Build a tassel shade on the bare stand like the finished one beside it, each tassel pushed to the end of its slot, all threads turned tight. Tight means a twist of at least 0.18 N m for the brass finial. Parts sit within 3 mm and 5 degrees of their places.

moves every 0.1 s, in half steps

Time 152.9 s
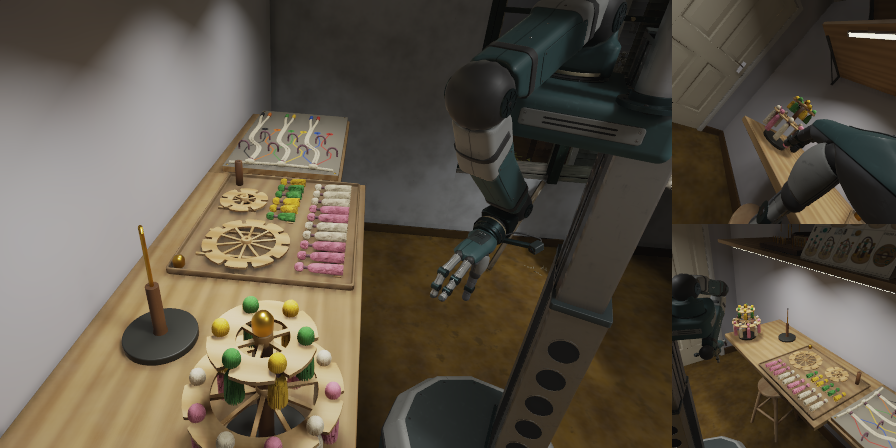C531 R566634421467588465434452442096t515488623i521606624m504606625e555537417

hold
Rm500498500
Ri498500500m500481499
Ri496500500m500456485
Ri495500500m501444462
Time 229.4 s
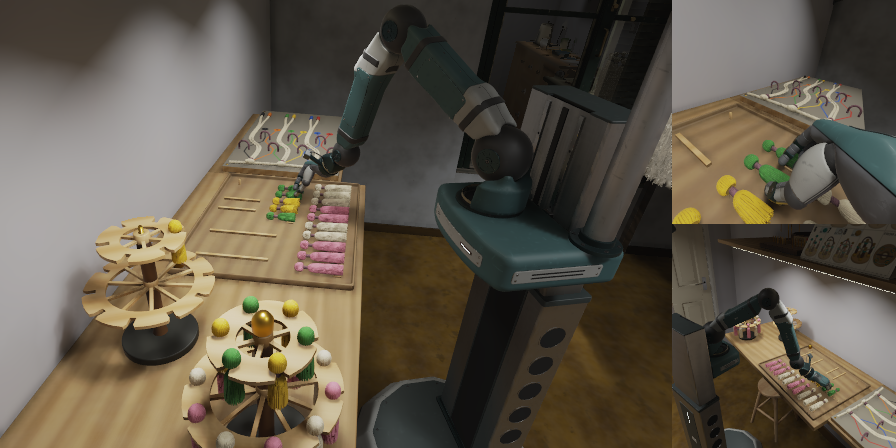C531 R479652560447584492485500599016t515525624i516568625m506543574e538529511

R490518498
R494512500
R496506500
R498502500
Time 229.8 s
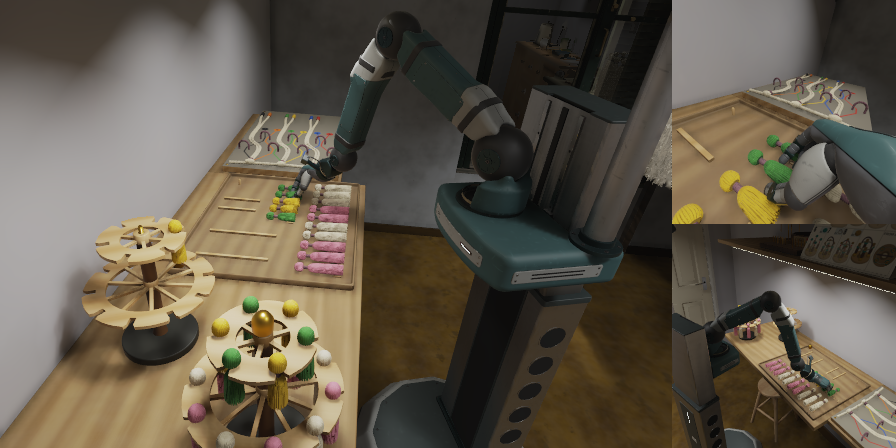C531 R477655560447584492485500599018t515524624i516570625m506543574e536532512

hold
hold
Rt500504500i499496500
hold
Rt500504500i500496500
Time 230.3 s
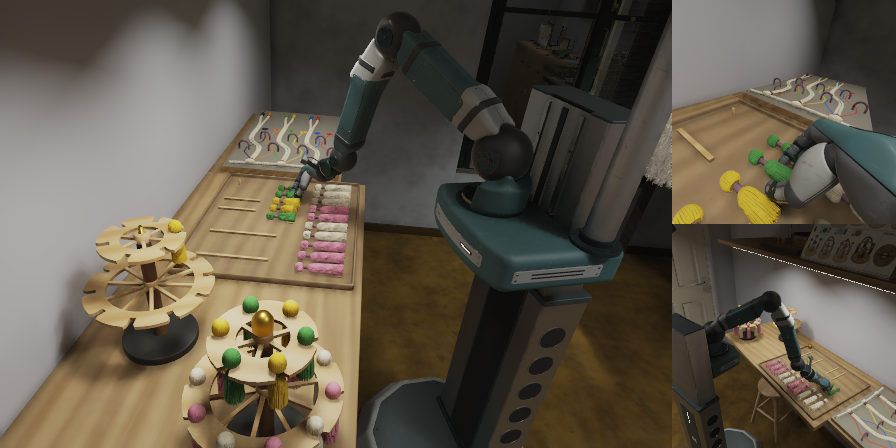C531 R477655560447584492485500599014t515527624i515567625m506543574e536532512

Rt500503500i500495500
Rt500503500i500495500
Rt500503500i500495500
Rt500501500i500498499
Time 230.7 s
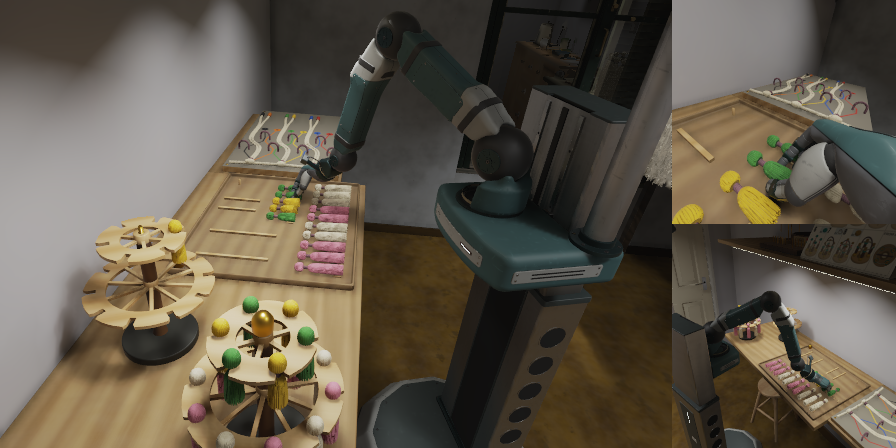C531 R477655560447584492485500599010t515528624i515564626m506543574e536532512

Rt500506499i501493498m500500498
Rt501511497i502489496m500500497
Rt501513496i502489496
Rt501514496i502488496m500500497
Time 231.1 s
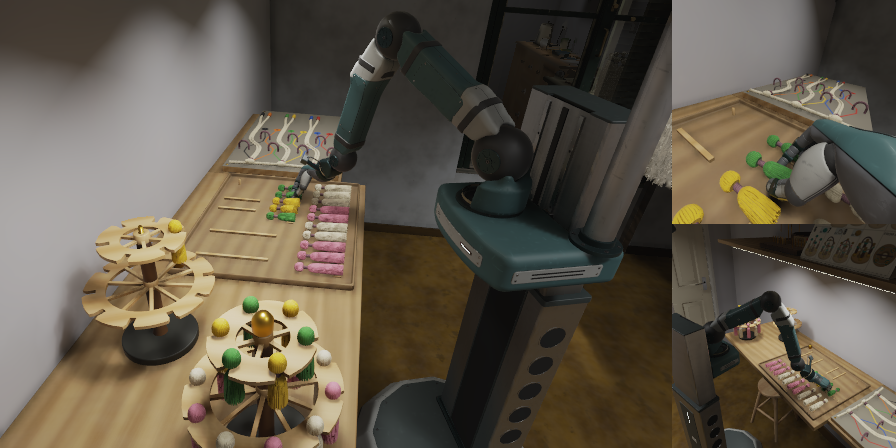C531 R477655560447584492485500599009t515530624i516563625m506544572e536532512

Rm500500497
Rm500500497
Rt502512497m500500497
hold
R500498500m500500497
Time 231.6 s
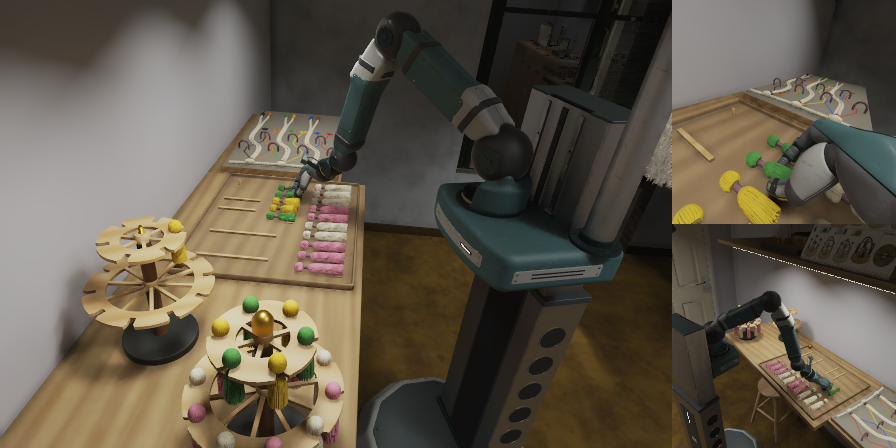C531 R477655560447584492485500599009t515530624i516563625m506544568e536532512

R500488500
R496476498500500500500m500500497
R480460490502498506500
R458452478506496512500
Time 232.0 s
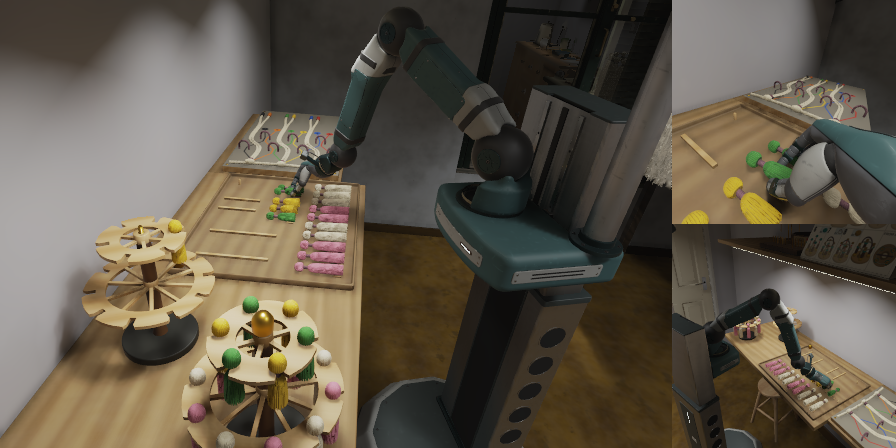C531 R476651559445583492484500599009t515530624i516563625m507544565e537529510

R432460462508494522500m500501498
R416474448506492528500
R410480440506490530500
R412480434506490532500
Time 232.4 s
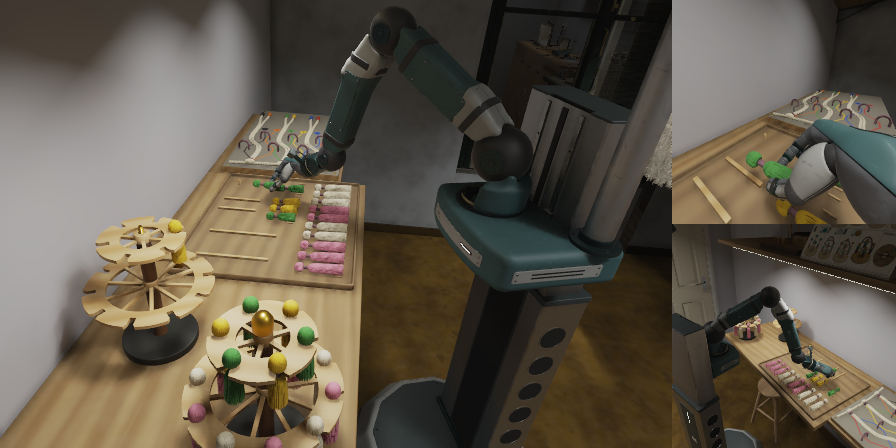C531 R460644550432573492480492598009t515530624i516563625m507545563e532529505

R416478428504488532500
R420476422502488532500
R424474418500488534500
R432476414498486534500
